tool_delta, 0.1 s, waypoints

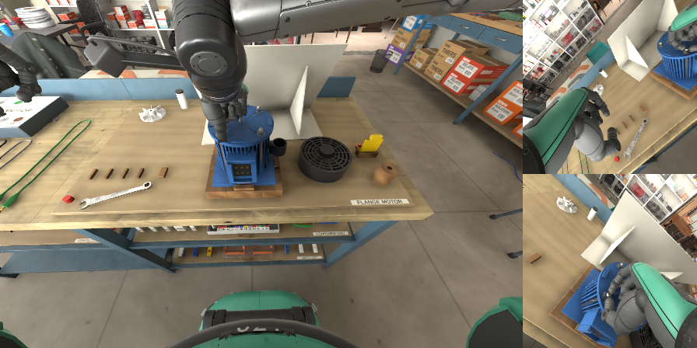R -78 231 290, -1 100 -1, -14 1 99, 1, tips 17 34 106, 19 56 108, 6 44 63, -10 41 57, -21 41 52. L -337 134 220, 0 100 0, -15 0 -99, 11, tips 17 -28 107, 18 -66 108, 6 -43 74, -10 -40 66, -22 -39 59. Base. Head -2 43. Camera 410, 0 78 63, 100 0 0

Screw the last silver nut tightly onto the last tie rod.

R503500499499499533499t503514492i503487491m500501499r499501499l500500500 L499500500500500501501t500500500i500500500m500500500r500500500l501500498 B500500500
